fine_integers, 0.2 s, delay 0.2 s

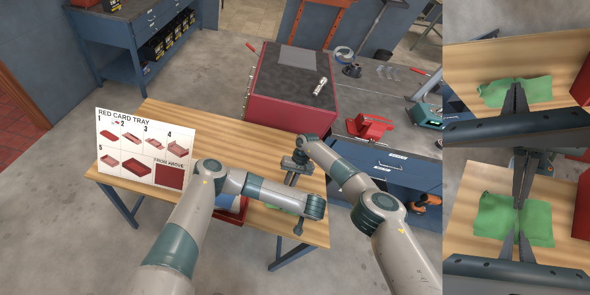R 697 -52 817, -32 -3 -95, -8 100 0, 14. L 612 -64 819, 39 2 -92, -7 100 0, 3. Base. Camera 167 178 1650, 62 12 -78, 29 -95 8
69696,-5178,81698,1056,-28129,208,1355,61164,-6420,81911,-940,27352,154,259,0,0,0

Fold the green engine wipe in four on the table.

69667,-5866,81568,1056,-28115,208,545,61183,-6435,81875,-938,27358,156,564,-11,-3,0
